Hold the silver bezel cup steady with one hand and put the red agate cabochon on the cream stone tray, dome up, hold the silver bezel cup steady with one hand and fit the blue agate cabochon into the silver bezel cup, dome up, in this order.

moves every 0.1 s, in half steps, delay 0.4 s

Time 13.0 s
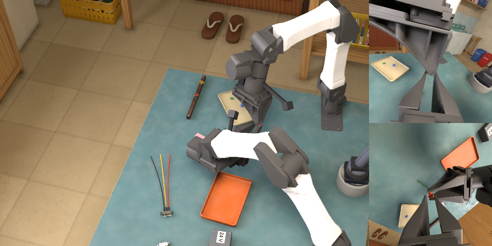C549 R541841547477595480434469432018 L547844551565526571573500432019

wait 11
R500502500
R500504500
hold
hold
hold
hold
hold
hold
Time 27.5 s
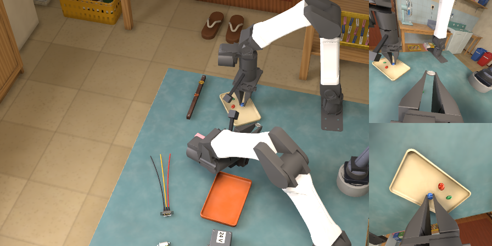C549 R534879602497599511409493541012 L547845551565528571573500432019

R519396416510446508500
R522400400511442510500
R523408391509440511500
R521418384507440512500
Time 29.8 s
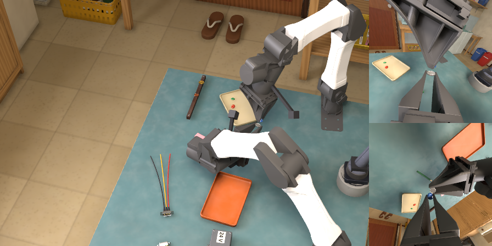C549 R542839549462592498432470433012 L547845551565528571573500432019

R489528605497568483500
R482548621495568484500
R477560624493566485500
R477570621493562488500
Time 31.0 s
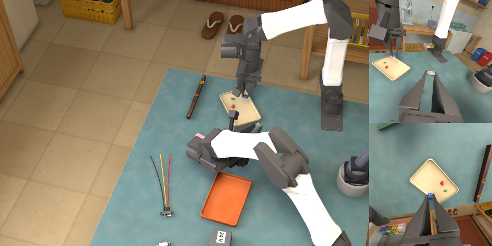C549 R534866598494599512406491532012 L547845551565528571573500432019

hold
hold
hold
hold
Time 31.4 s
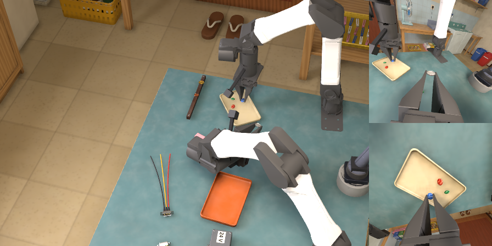C549 R534875603497599510409493541012 L547845551565528571573500432019

R500508500
R498514501
R500516500
R499514498
R501514497
R499512498
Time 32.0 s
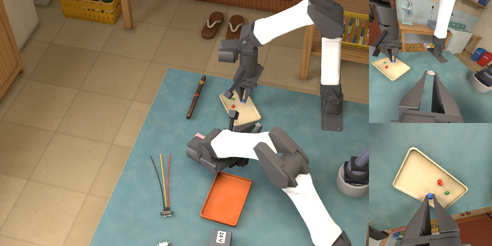C549 R535876603497599510409493541012 L547845551565528571573500432019

hold
hold
R499502498498500501503
hold
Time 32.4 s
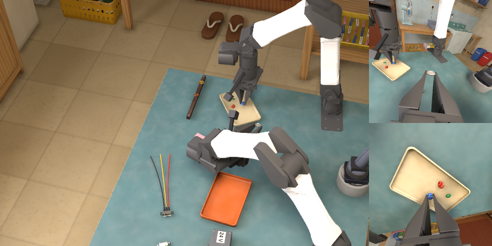C549 R535879603497599510409493541012 L547845551565528571573500432019

hold
hold
hold
hold
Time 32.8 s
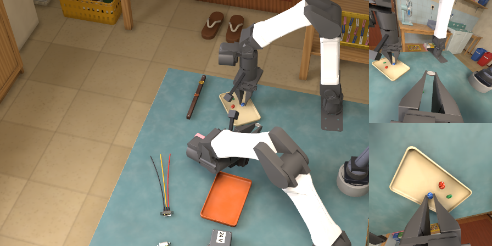C549 R535879603497599510409493541015 L547845551565528571573500432019

R500504500500500500497
R500504500500500500496
hold
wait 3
R501488497
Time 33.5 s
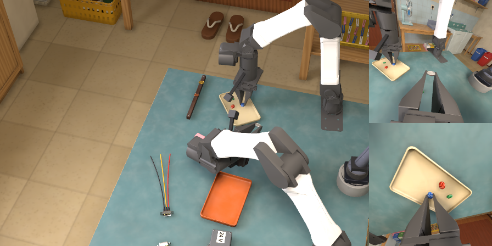C549 R535879603497599510409493541012 L547845551565528571573500432019

R500468493500498500500
R502440480502488503500
R504416460505472504500
R510400435506458506500
R514392415509446506500
R518398398508442509500
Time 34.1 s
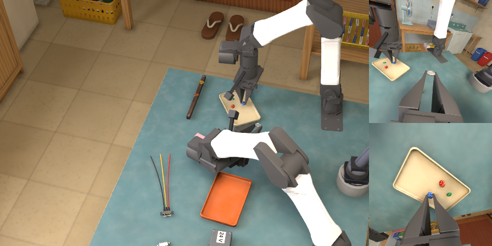C549 R535874601496599510408492538013 L547845551565528571573500432019

R519406388508442509500
R518414384506440510500
R518420379506438510500
R518430375506432513500
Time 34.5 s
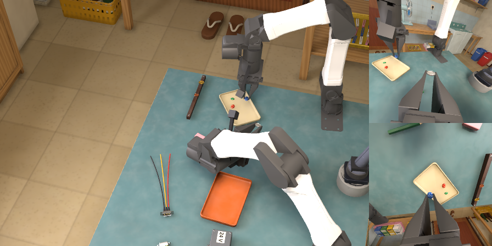C549 R536855587488598512401487508013 L547845551565528571573500432019

R516448380504430514500
R513474406503434512500
R511494433502444511500
R505506462501460509500
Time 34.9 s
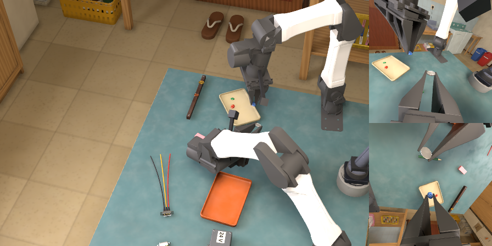C549 R539839561474596507410478463013 L547845551565528571573500432019

R500510481500474504500
R499508491499486503500
hold
hold
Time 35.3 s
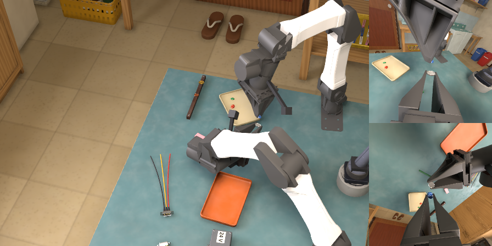C549 R541837549467594499426474437013 L547845551565528571573500432019

hold
hold
hold
hold
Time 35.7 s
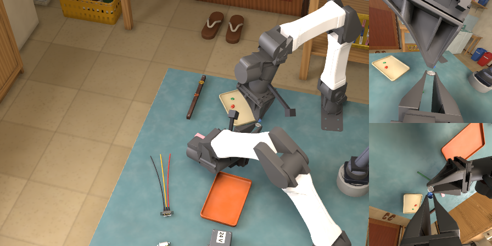C549 R541838549466594497430473433013 L547845551565528571573500432019

R498506497497506499500
R497512495496512498500
R498514492495510496500
R499514491495504496500
R500512493495500496500
R498508497
hold
R499502498499500498500
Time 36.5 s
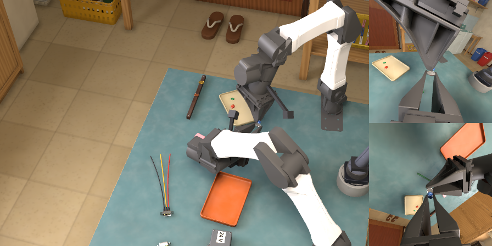C549 R540840548468595497427473438013 L547845551565528571573500432019

hold
hold
hold
R500502500499498498500
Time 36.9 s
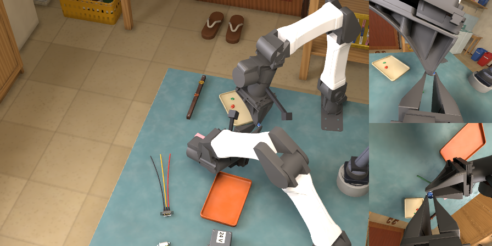C549 R540841547469595495426473438013 L547845551565528571573500432019

R502502499495498496500
R502502499490498492500
R500504500486496488500
R500504500489496490500
R500502500494498494500
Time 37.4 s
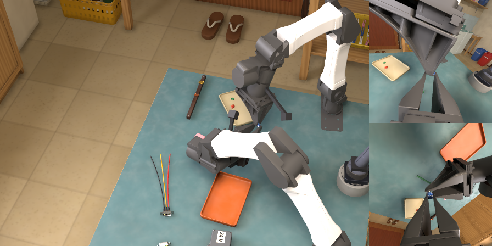C549 R540842547470595495426473438013 L547845551565528571573500432019

hold
hold
hold
R500502500
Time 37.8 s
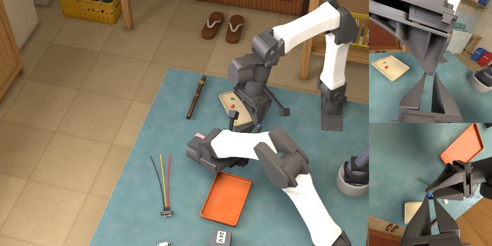C549 R540842547476596487426473439013 L547845551565528571573500432019

R500504500499500498500
R500506500
hold
hold
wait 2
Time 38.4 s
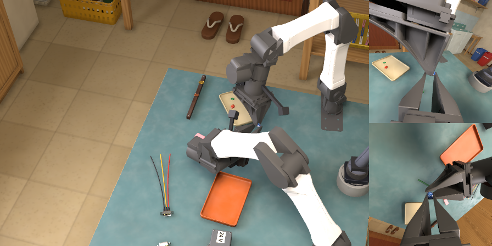C549 R540842547477596486425473439013 L547845551565528571573500432019

R500502500500500500507
hold
hold
hold
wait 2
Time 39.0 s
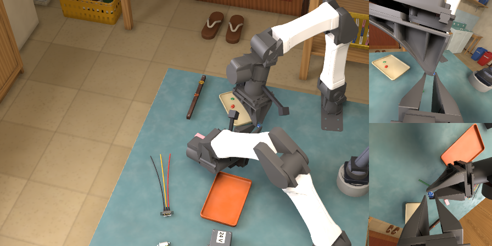C549 R541843547477596487425474439020 L547845551565528570574500432019

R500506496499490498500
R500508493496484498500
R500508493496486498500
hold
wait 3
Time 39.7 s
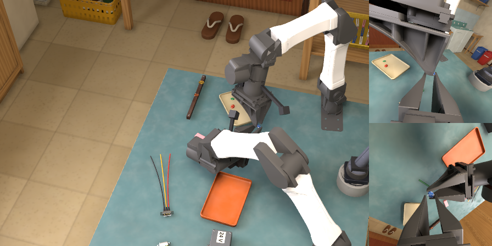C549 R541843547479597485429474434019 L547846551565530570574500432019

R499506491497496499500
R502510487496494500500
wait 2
L503476501511502491500
hold
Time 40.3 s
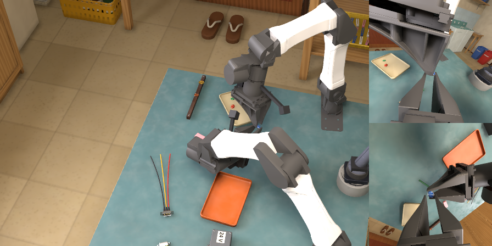C549 R541844547479597484430474433019 L547847551564531570574500432019

L501476502
hold
hold
R501506486494500501500
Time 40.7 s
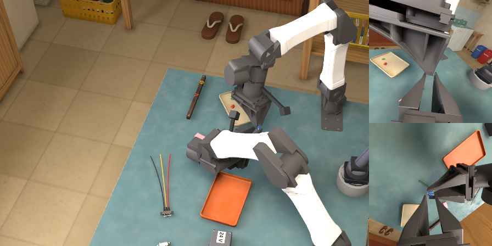C549 R541845547479596484431474433019 L547847551565531569573499432019

R502508485492500502500
R502508485491500501500
hold
hold
hold
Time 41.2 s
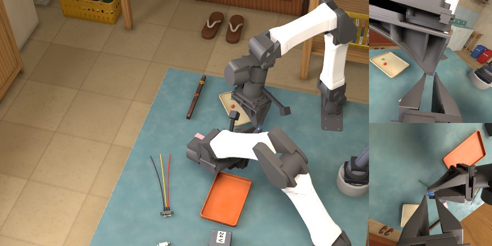C549 R541845546478596484431473433019 L547848551565532569573499432019

hold
R501496490
R501488495
R502480499
R504476502
R505478501
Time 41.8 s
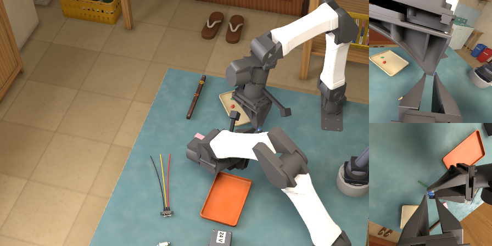C549 R541846546477596483431472434019 L547848550564534569573499432019

R505484497
R504492495
hold
hold
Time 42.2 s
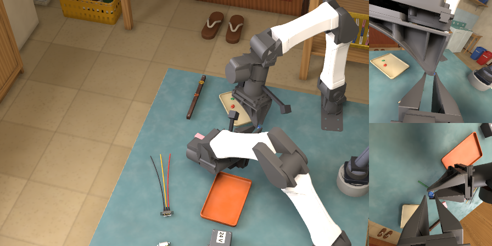C549 R541842547478596481431471434020 L547846551566528570573499432019

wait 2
R501502497503498501500
R498508497508496502500
R499512498
R499512498504498500500
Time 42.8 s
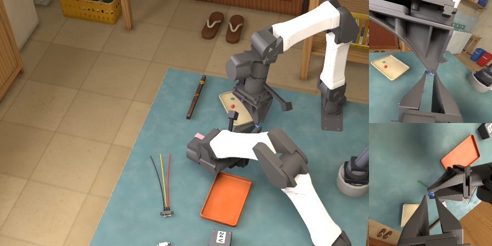C549 R542841547478596481431471434020 L547845551566527570573499432019

R499510498
R499508498
R499506498
hold
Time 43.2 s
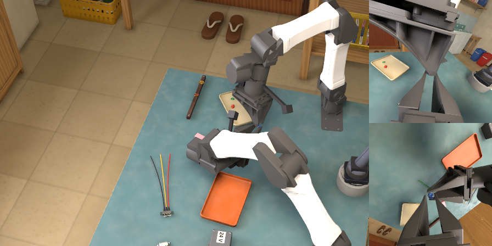C549 R541843546478596484432473432020 L547845551566527570573499432019

R498502501
hold
hold
hold
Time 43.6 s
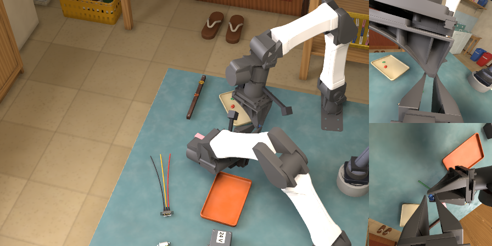C549 R541844546478596484432473432020 L547845551566527570573499432019

R498500501501500502493
hold
R501500502502500499497
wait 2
R499502503501500502508
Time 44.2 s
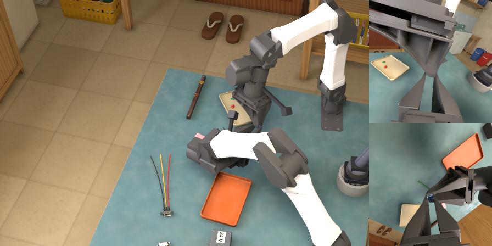C549 R541844546478596484432473432014 L547845551566527570573499432019

hold
hold
hold
hold
L500492500503500498510
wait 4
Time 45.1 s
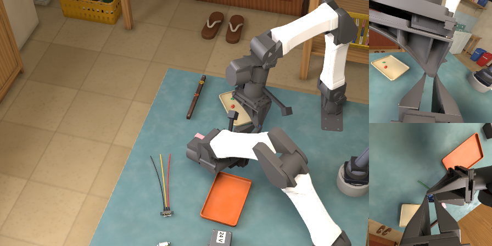C549 R541844546477596484432473432014 L547845551566527570573499432019

hold
R500494504
R501488506
R503478505
R500474507502500499500
R481478523507502496500 L495492496
R456490539511504496500 L489488490
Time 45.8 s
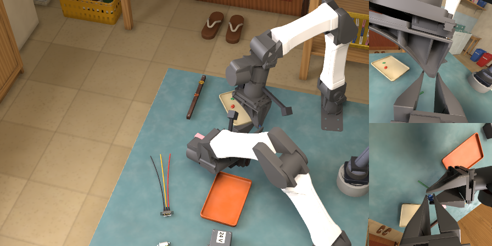C549 R541843546478596484432473432014 L547845551566527570573499432029

R427514553513506494500 L482482483
R409536562512506493500 L475478473
R400558567512506493500 L471478468
R400572570512506493500 L471480468
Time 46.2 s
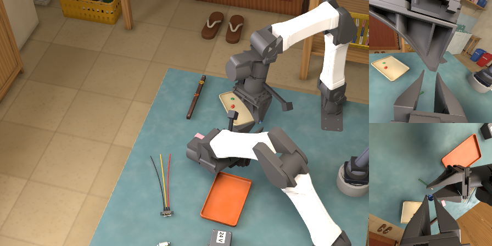C549 R539839549479597486431475432014 L546844550566527570573500432029

R400582567510506494500 L476484475
R405588562510504494500 L481488481
R413596557509504492500 L489492490
R426598552509506492500
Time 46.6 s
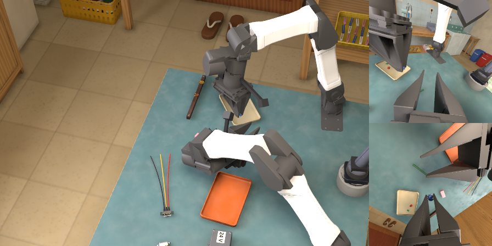C549 R522846560482598495428483433014 L542841545566526570573500432029

R445594540508504493500
R464582529505502497500
R480562517503502498500
R491544508
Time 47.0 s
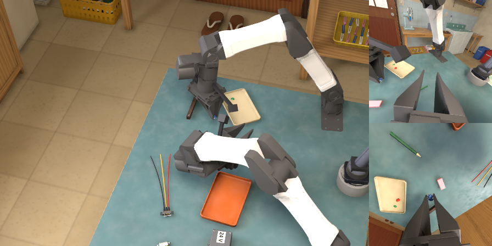C549 R505863571486599501425490434014 L538839543565526572573507432029

R498530504
R498522501
R498514501
R498510501
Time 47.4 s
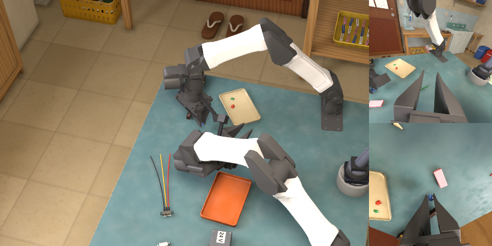C549 R498877576488599504424493436014 L538839543564526572573507432029

R500510500
hold
hold
R499510503502500499512
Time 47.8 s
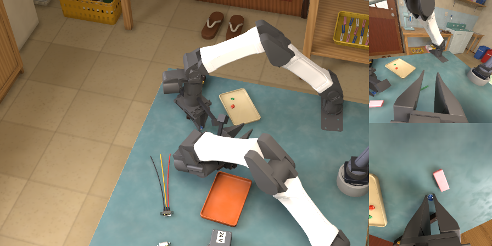C549 R498880576488599504424493436014 L538839543564526572573507432029

hold
R501510502
hold
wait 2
R505498504
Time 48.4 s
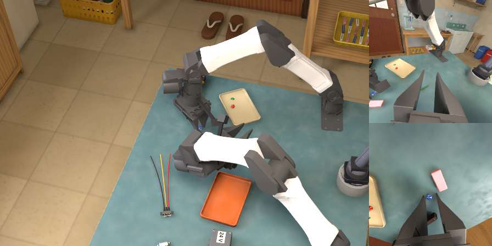C549 R498880576487599504424492436026 L538839543564526572573507432029

R508484505
R509460506
R511440507
R518428506
R524432504
R520446506
R515464505
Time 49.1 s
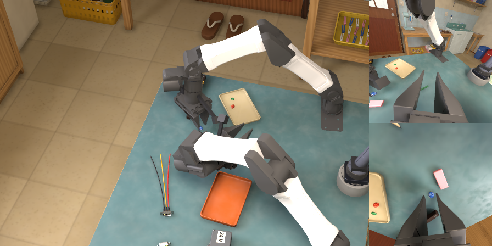C549 R499874576488599504424494436026 L538839543564526572573507432029

R507480503
hold
hold
hold
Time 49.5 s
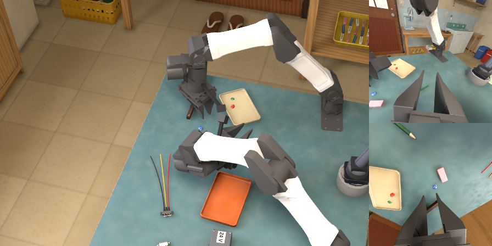C549 R503863577488599504424494436026 L538839543564526572573507432029

hold
hold
hold
hold
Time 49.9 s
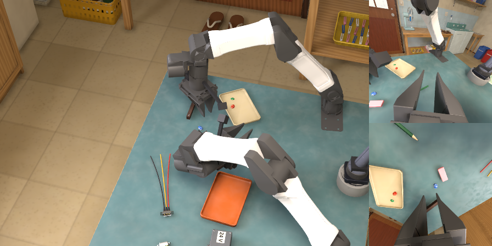C549 R503862577489599504424494436026 L538839543564526572573507432029

hold
hold
hold
hold
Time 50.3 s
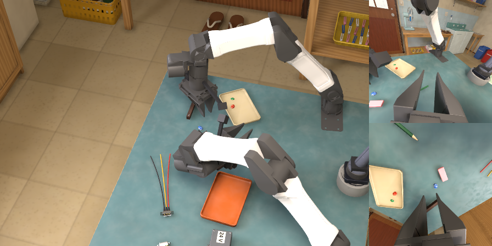C549 R503862577488599504424494436026 L538839543564526572573507432029

hold
hold
hold
hold
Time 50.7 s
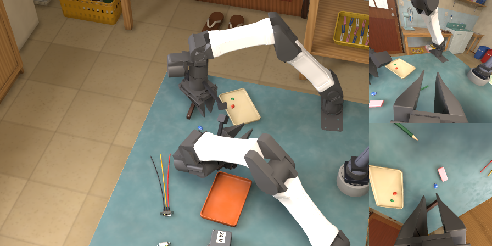C549 R503862577488599504424494436026 L538839543564526572573507432029

done
